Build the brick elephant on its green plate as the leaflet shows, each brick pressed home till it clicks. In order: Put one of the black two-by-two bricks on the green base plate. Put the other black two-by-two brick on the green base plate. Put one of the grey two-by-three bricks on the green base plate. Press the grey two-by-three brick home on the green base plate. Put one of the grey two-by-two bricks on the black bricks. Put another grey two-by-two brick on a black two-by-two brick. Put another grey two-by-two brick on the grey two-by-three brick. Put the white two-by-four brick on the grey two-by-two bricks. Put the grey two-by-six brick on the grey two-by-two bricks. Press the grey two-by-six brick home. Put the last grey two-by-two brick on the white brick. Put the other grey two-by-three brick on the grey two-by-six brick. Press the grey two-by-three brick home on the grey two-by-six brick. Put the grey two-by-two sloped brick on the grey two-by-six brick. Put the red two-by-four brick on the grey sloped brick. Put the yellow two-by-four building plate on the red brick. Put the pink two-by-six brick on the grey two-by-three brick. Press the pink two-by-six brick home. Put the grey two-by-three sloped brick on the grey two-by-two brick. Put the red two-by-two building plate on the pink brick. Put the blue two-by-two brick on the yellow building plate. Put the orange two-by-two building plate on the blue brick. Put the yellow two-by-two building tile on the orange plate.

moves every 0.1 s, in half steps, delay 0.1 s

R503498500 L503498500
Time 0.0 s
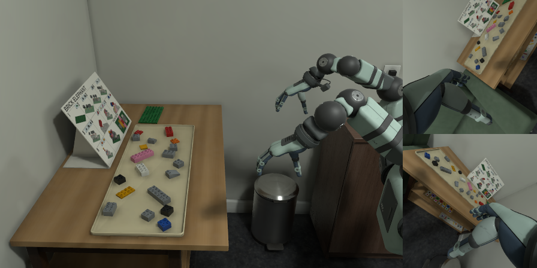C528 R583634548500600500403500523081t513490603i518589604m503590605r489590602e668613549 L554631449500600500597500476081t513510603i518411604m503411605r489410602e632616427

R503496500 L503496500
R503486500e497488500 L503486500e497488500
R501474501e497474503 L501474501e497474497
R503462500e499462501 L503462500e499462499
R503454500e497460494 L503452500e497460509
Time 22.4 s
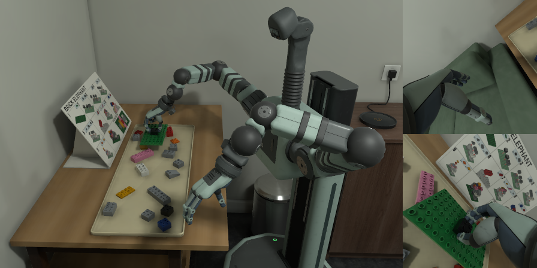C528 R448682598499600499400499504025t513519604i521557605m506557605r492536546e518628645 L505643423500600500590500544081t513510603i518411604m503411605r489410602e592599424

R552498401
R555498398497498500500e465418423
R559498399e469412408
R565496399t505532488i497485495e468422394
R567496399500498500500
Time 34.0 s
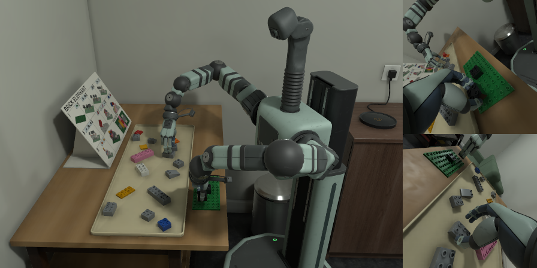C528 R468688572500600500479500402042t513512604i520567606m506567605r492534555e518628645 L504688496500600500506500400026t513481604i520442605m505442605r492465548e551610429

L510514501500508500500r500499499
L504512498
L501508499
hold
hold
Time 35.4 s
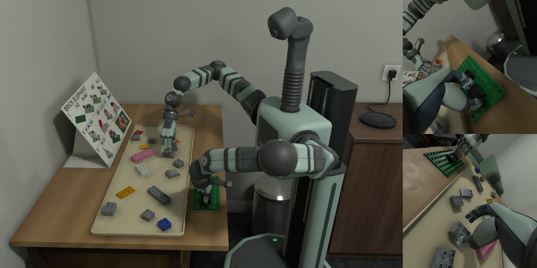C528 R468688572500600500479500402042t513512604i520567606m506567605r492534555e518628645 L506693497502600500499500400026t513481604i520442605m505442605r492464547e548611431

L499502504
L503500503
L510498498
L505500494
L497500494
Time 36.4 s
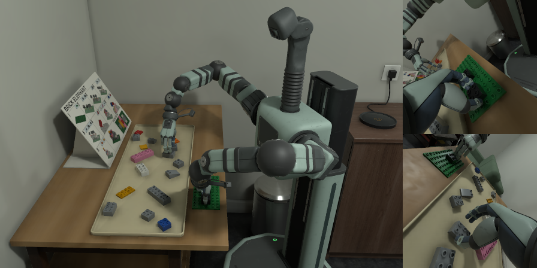C528 R468688572500600500479500402042t513512604i520567606m506567605r492534555e518628645 L506694498502600500499500400026t513481604i520443605m505442605r492464547e548611431

L501512499
L500518500
L501520499
L501516499
hold
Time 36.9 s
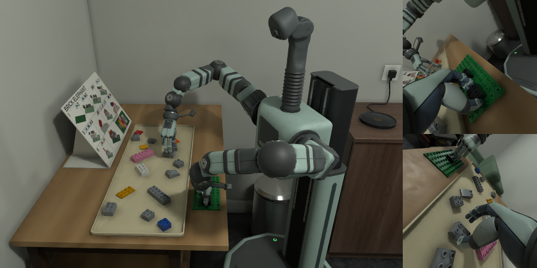C528 R469688572500600500479500402042t513512604i520567606m506567605r492534555e518628645 L506695498502600501498501400026t513481604i520443605m505443604r492464547e547612431

hold
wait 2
R497502500 L503508497t501485496i499507498m500506498
R494504503 L503502497t500499500i500501500m500501500
R497506503 L501500499t500501500i500499500m500499500
R500508500 L501498499
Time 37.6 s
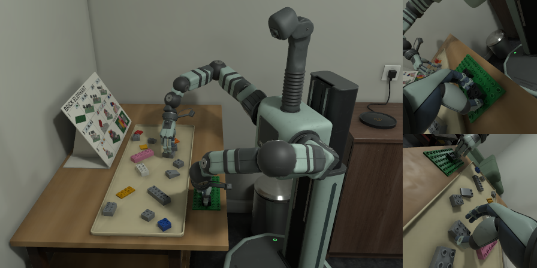C528 R468689572500600500479500402042t513512604i520567606m506567605r492534555e518628644 L506694498502600500498500400027t513482604i520443605m505442605r492464547e547612431

R504514498 L503496497t500500499i500499500m500499500
R504518498t500502500i500498500m500498500 L501494499
R503516500t500505500i500495500m500495500 L503486500t500504500i500495500m500495500
R503512500i500495500m500495500 L503476500t500507500i500492500m500492500r500501504
R503506500t500505500i500494500m500495500 L496466496500496500500t500506501
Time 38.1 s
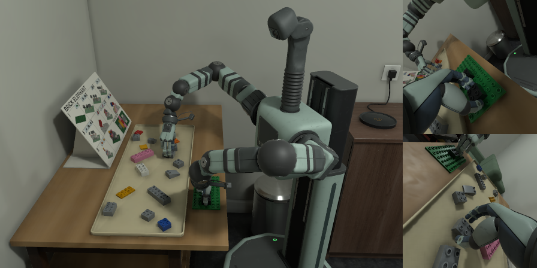C528 R468693573500600500479500402039t513513604i520565606m505565605r492534555e517630645 L506693497502600500499500400032t513484604i520440605m505440605r492464547e548611431

R501502499t500504500i500494500m500495500 L483462492500488500500t500502501i500496500m500497501r500501505e510494495
R501500499t500504500i500494500m500495500 L457474482500474500500r500501505
Rt500501500m500495500 L431490468500458500500t500498500
Rt500503499i500497499m500498499 L411500460499446501500
R501498499t501512498i499494498m500496498r500500498 L398500457499438501500r500500501
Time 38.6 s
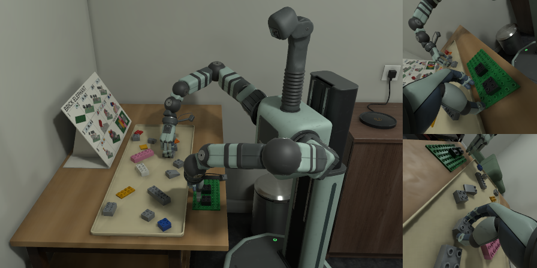C528 R468694572500600500479500402029t513517605i520558606m506559606r492534555e517630644 L497686494502600500518500402043t513489605i520433605m505434606r492466554e550610430

R501490493500504500500t501520495i499491497m499493497 L394500455499436501500m500499500r500500501
R498476482500510500500t502521494m499492497r500500497 L395500454499436504500
R493458455500524500500t502521494i499489497m499491497 L404500456499440504500e468518519
R489448427501538501500r500500498 L415498462499446501500e465518522
R493464408503548500500t502519495r500500498e454444441 L441502472499462501500
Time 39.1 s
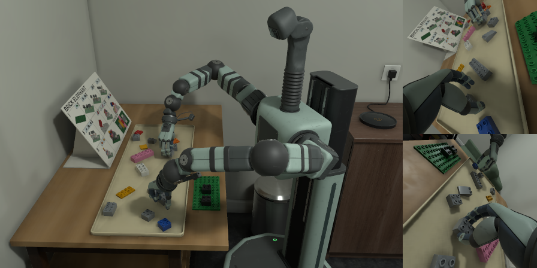C528 R466689568500600500469500405026t513519604i520558605m505558605r492534552e516626642 L468686482501600500569500428042t513488605i520433606m505433606r492466555e543613434

R498484400500556500500r500500498 L466506484500478503500
R514496403499560501500 L486510492
R531496408499562501500r500500498 L499510499499498501500
R551496422500560500500 L504506498
R569496433499558499500
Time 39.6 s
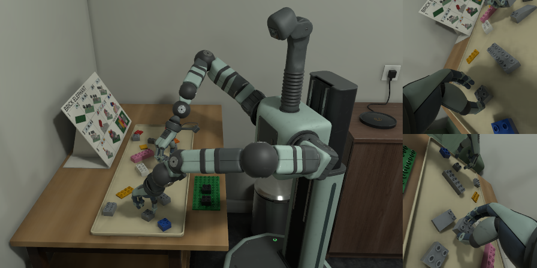C528 R468684542500600501426500432026t513519604i520557605m505558605r492534550e503609620 L458688478500600500582500443042t513488605i520433606m505433606r492466555e539616437

R584498445497556500500r500501498
R595498454499552501500e526434335
R603498463500552500500e550446336
R612500468499552499500
R600512475500544500500r499501499
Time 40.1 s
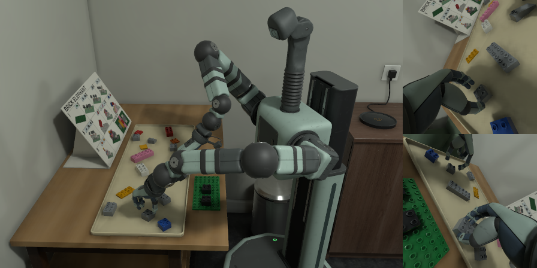C528 R491684528500600500403500476026t513519604i520557605m505558605r492535547e508589578 L458689478500600500582500443042t513488605i520433606m505433606r492466555e539616437

R567526486500530500500
R535530495499518499500
R513524498
R504514501
hold
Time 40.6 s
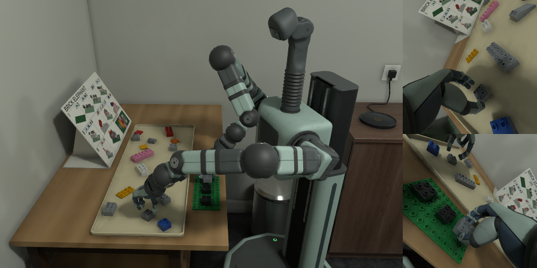C528 R507690524500600500400500501026t513519604i520557605m505558605r491536546e519588554 L458689478500600500582500443042t513488605i520433606m505433606r492466555e539616437

R501500501
hold
hold
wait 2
R502500504 L502498504
R500500506 L500498506
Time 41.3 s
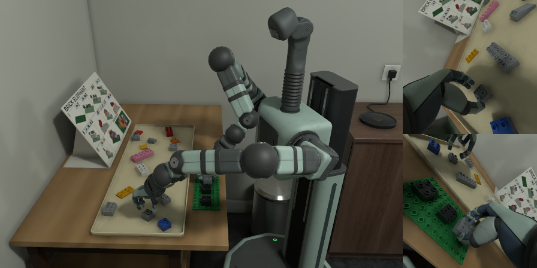C528 R507691524500600500400500501026t513519604i520557605m505558605r491536546e519589553 L458689478500600500582500443042t513488605i520433606m505433606r492466555e539616437

hold
hold
hold
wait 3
R499502501500502500500
R499506501497506500500
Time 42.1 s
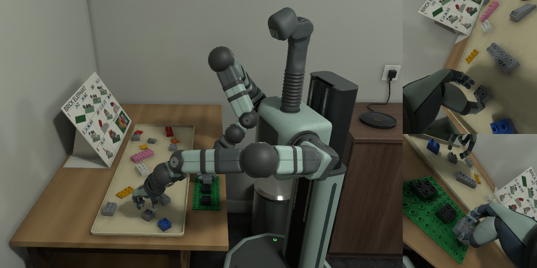C528 R507691524500600500400500501026t513519604i520557605m505558605r491536546e519589553 L458689478500600500582500443042t513488605i520433606m505433606r492466555e539616437

R501510501
R504510501
R502506504
R497500506
R499500501
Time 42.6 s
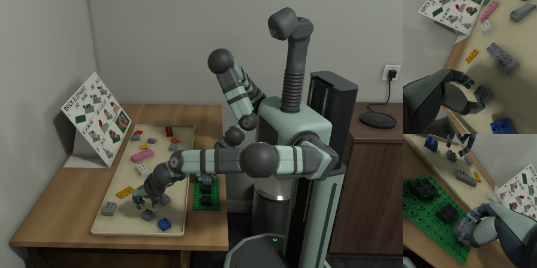C528 R506693524500600499400500504026t513519604i520557605m505558605r491536546e518590552 L458689478500600500582500443042t513488605i520433606m505433606r492466555e539616437

R501500496
R504500498
R506500505
R500498508
R495498506
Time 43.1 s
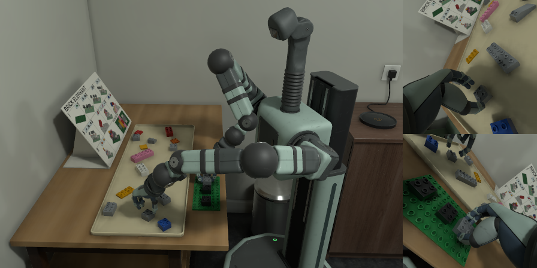C528 R506693524500600499400500504026t513519604i520557605m505558605r491536546e518590552 L458689478500600500582500443042t513488605i520433606m505433606r492466555e539616437

R500500500
R507500496
R507504498
R501506501
R500506503
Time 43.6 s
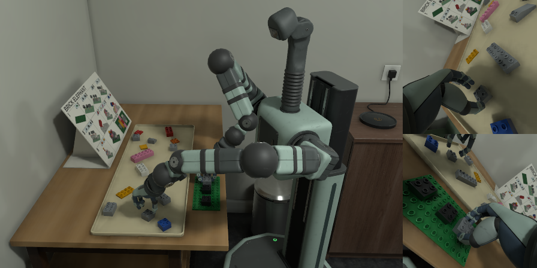C528 R506693524500600499400500504026t513519604i520557605m505558605r491536546e518590551 L458689478500600500582500443042t513488605i520433606m505433606r492466555e539616437

hold
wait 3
R500502503t501510498i499494499m500496499
R500500503t500499500i500499500m500499500
R500498503i500501500m500501500
hold
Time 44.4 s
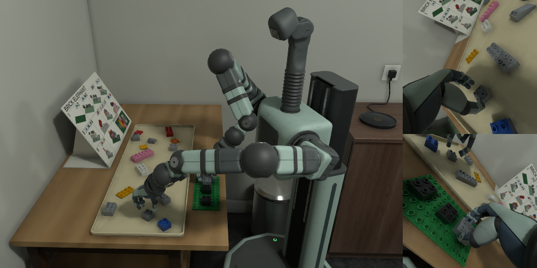C528 R506693524500600499400500504028t513517604i520557605m505558605r491536546e518590552 L458689478500600500582500443042t513488605i520433606m505433606r492466555e538616437

R503498503t500501500i500501500m500502500
R503496503t500499500i500502500
R500488503t500498500i500503500m500503500
R500480503i500503500
R500478503i500502500
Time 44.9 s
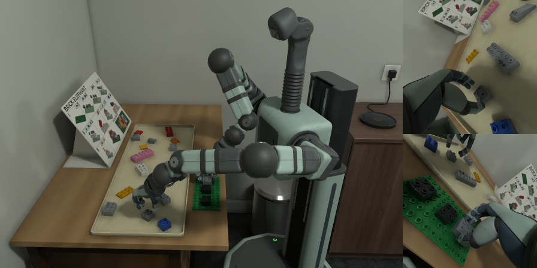C528 R506692524500600499400500504032t513515604i520560605m505560605r491536546e519589553 L458689478500600500582500443042t513488605i520433606m505433606r492466555e539616437

R496480504t500501500i500502500r500499503e492494520
R485488508503500500500t500501500m500501500r501498505
R475496509r501498507 L501500501
R478500509
R485502508r500500504
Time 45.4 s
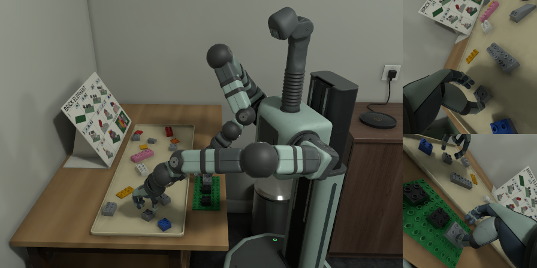C528 R503688525500600500400500504035t513515604i520563605m505563605r492534551e517587558 L458689478500600500582500443042t513488605i520433606m505433606r492466555e539616437

hold
R501504501
R501512501r500500501
R501518501
R501520501
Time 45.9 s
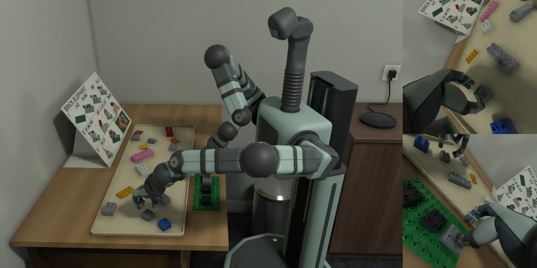C528 R501690526500600500400500504035t513516604i520563605m505563605r492534555e515589558 L458689478500600500582500443042t513488605i520433606m505433606r492466555e539616437

R503522503
R503520503t500498501
hold
Rt501497501
hold
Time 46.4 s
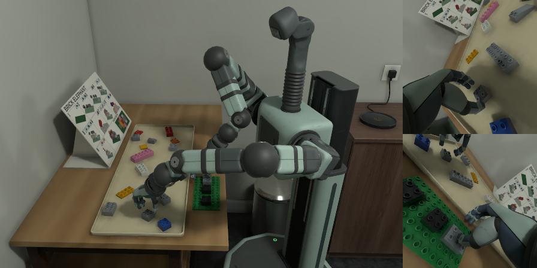C528 R501691526501600499400501504033t512517604i520563605m505563605r492534555e514590557 L459689478500600500582500443042t513488605i520433606m505433606r492466555e538616437

Rt501497502
hold
Rt502497502
hold
R503516503t502496501
R503504503
R503490503
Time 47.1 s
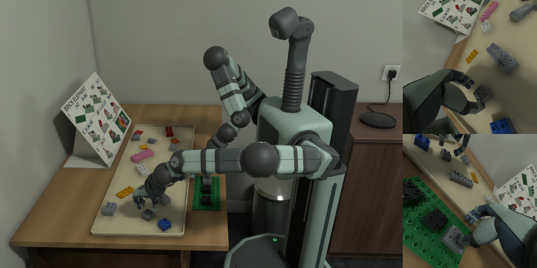C528 R500691526501600499400501504034t512517604i520563605m505563605r492534555e514590558 L459689478500600500582500443042t513488605i520433606m505433606r492466555e538616437

R503484503t502496501
R503480503t501498500
R499482507500504503500t499501499
R492484514501510501500t499502499
R474490536500524500500
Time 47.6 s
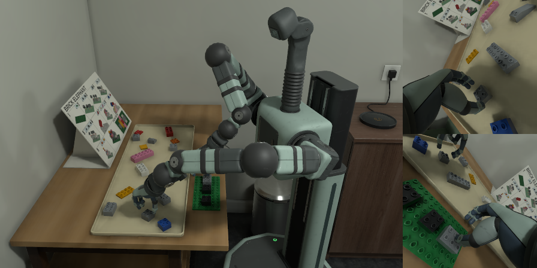C528 R500687527500600500400500505037t514513605i520563605m505563605r492534555e516587560 L458689478500600500582500443042t513488605i520433606m505433606r492466555e539616437

R455494557500538500500t499501500
R442498577500552500500e484500537
R435498587500560500500t500499500i499502500m500502500e487500537
R436498586500558500500t500497500i499503500m500504500
R444500574501552501500
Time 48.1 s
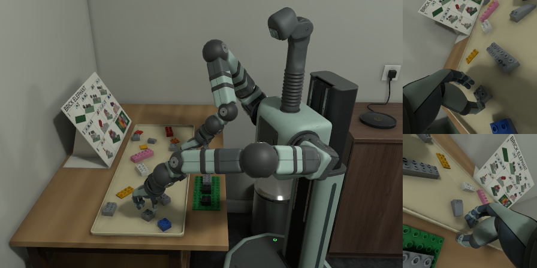C528 R487686543501600500409501542036t513515605i520563605m505563605r492534555e513586569 L458689478500600500582500443042t513488605i520433606m505433606r492466555e539616437

R462504552501536501500i500502500
R478506529501520501500
R492510512500508500500
R500512503
hold
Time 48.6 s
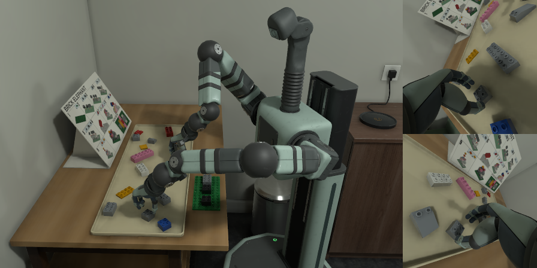C528 R478687555501600500426500567042t513512605i520566605m505567605r492534555e509589574 L458689479500600500582500443042t513488605i520433606m505433606r492466555e539616437

R501502501
hold
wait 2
R501506499
R501514499
R501520499
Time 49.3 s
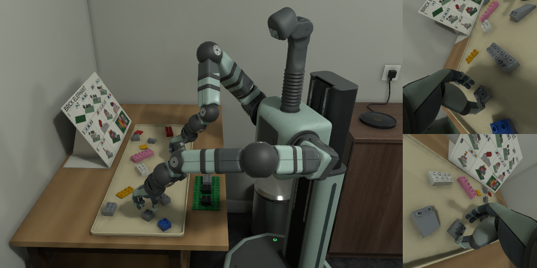C528 R478689555501600500426500567042t513512605i520566605m505567605r492534555e508590573 L458689479500600500582500443042t513488605i520433606m505433606r492466555e539616437

R501522501t500502500i500498500m500499500
R501518501t500506500i500495500m500495500
R501510501
R501506501t500505500i500495500m500495500
Rt500504500i500495500m500495500
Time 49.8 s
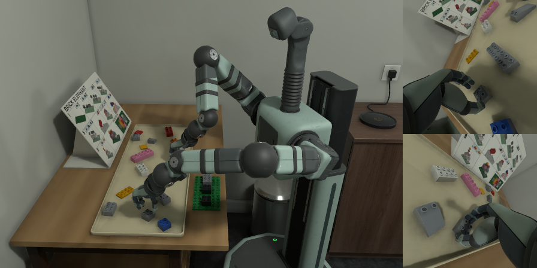C528 R478694554501600500426500567034t513516605i520563605m505563605r492534555e505593571 L458689478500600500582500443042t513488605i520433606m505433606r492466555e539616437

Rt500504500i500495500m500495500
Rt500499500i500499500m500495500
R503500500t500506499i500497499m500498499
R503498500t501518496i499492498m500494498r500500498
R504488498t503528491i499487497m500490496
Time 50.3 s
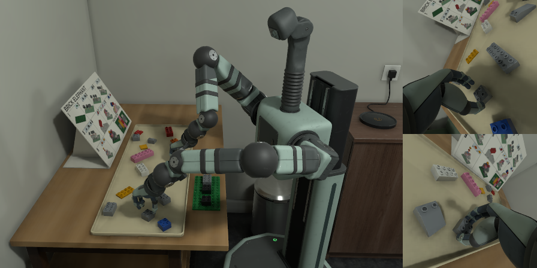C528 R478694554501600500426500567028t513518605i520559605m505559605r492534555e505593570 L458689479500600500582500443042t513488605i520433606m505433606r492466555e539616437

R507474493499496501500t503528489i499486496m500488495r500500497
R520458472500486500500t503528490i498484496m499486495
R535448451500476500500i498484495r500500498
R553462426500464500500r500500498e539476473
R565484407500456500500r500500498e532490454
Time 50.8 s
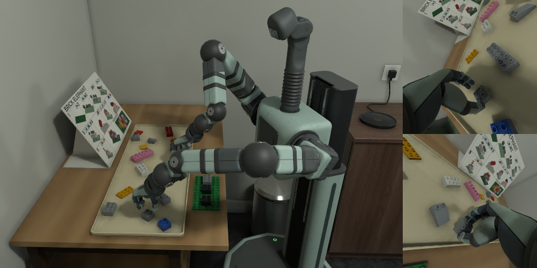C528 R483685546500600500417500556026t513520604i520558605m505559605r492534552e512587570 L458689479500600500582500443042t513488605i520433606m505433606r492466555e539616437

R570494399500452500500e533496441
R572498397500450500500t503528489m500487495r500500498e536498441
R569500403499452499500e534500447
R561500415499458499500e530504457
R543500439497470500500r500501498e519506468
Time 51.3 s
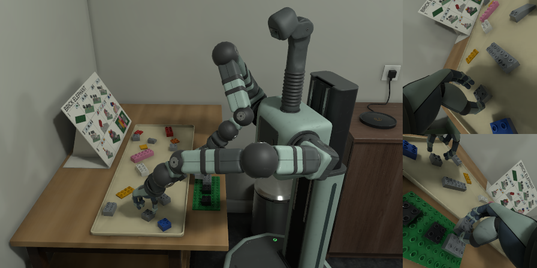C528 R502684519500600501401500515026t513520604i520558605m505559605r492534549e522585556 L458689478500600500582500443042t513488605i520433606m505433606r492466555e539616437

R527502465499482501500
R512506484500490500500
R503510497
R500508503499500499500t503528490r500501499
hold
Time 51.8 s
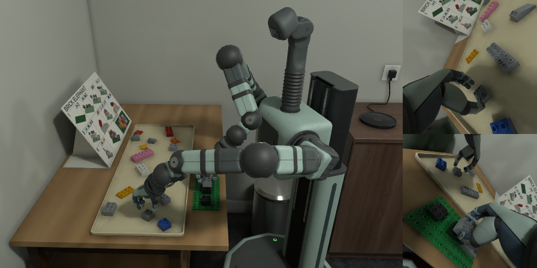C528 R507686512500600501400500502026t513520604i520558605m505559605r492535547e525586550 L458689478500600500582500443042t513488605i520433606m505433606r492466555e539616437

hold
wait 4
R502504504499502501500
R500508506
R500510503499500501500
R503510500
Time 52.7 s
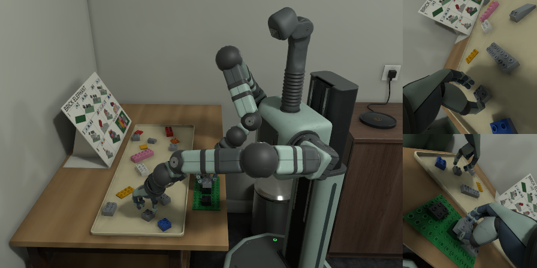C528 R507687512500600499400500503026t513520604i520558605m505559605r492536547e525587549 L458689478500600500582500443042t513488605i520433606m505433606r492466555e539616437

R500506503
R496502507
R502500507
R509500503
R506500497
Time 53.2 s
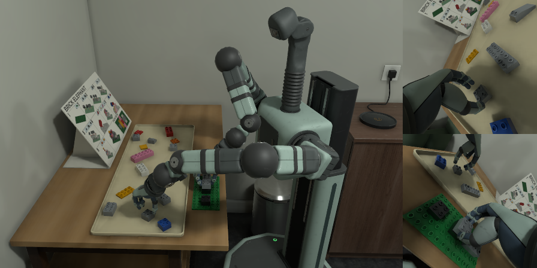C528 R506688512500600499400500503026t513520604i520558605m505559605r492536547e525588549 L458689478500600500582500443042t513488605i520433606m505433606r492466555e539616437

R497500494
R494500503
R498500511
R503500506
R508500497
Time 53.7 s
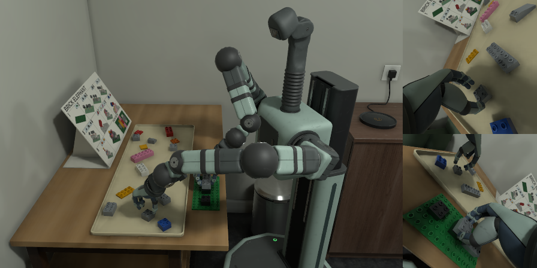C528 R506688512500600499400500502026t513520604i520558605m505559605r492536547e524588549 L458689478500600500582500443042t513488605i520433606m505433606r492466555e539616437

R506506497
R500512503
R499518504e484516491
R500520503e480522487
R500516503e485516489
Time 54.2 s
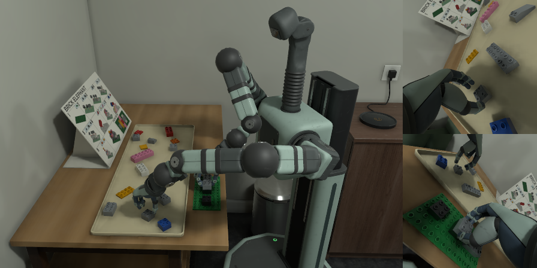C528 R507689512499600499400499502025t513520604i520558605m505558605r492536547e524589547 L459688478500600500582500443042t513488605i520433606m505433606r492466555e539616437

Re493512490
hold
hold
hold
R500508503t501515496i499493498m500494498 L497506503
R500502503t500501500i500500501m500499500 L497514506
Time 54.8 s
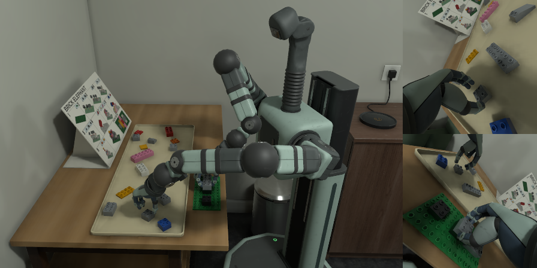C528 R507689512499600499400499503025t512519604i520557605m505558604r492536547e523590547 L458689478500600500582500443042t513488605i520433606m505433606r492466555e538616437

R500500503t500499500i500501500m500501500 L499520504
R500498503 L502520504t499498500i500502500m500502500
Rt500501500i500501500m500501500 L503514503t499495500i500505500m500506500
R502494504t500501500i500501500m500501500 L501510501i500505500
R503484503t500497500i500505500m500505500 L501506501t500495500i500506500m500506500
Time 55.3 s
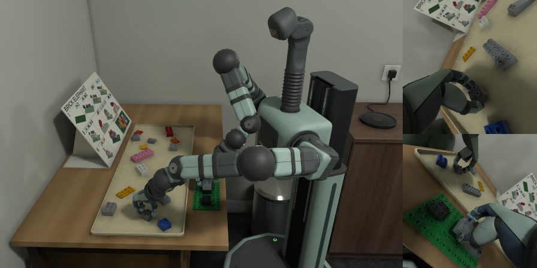C528 R506689512500600499400500502030t512517604i520560605m505560604r492536547e523589548 L458694479500600500582500443036t512485605i520436606m505436606r492466555e537618437

R500474503t500493500i500507500m500509501r500499504 Lt500496500i500506500m500506500
R495460509500504500500m500507501 L503500503t500496500i500506500m500506500
R485452522500508500500t500497500r500499504 Lt501500500i500501500m500501500
R466466545500516500500m501500500r500499505 Lt501489498i499505499m500505498r500500499
R446488567500526500500m500499500 Lt502478494i498510497m500510496r500500497
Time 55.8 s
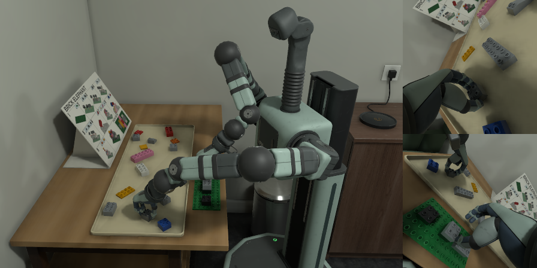C528 R504680515499600499400500507043t512511605i520566605m505567605r492535551e524584555 L458694479500600500582500443029t512483605i520441606m505441606r492466555e537619437

R432498584500534500500r500500504e461506554 L506490505500504500500t503471490i498514496m500514494
R422500595500538500500r500500502e457510561 L517476508500510500500
R421500599500540500500 L543456518500524500500t503472490i499515495m499515494r500500498
R424500599500540500500e481502553 L572444529500540500500m499515494r500500498
R423498597501540501500e486502547 L596458538500556500500r500500498
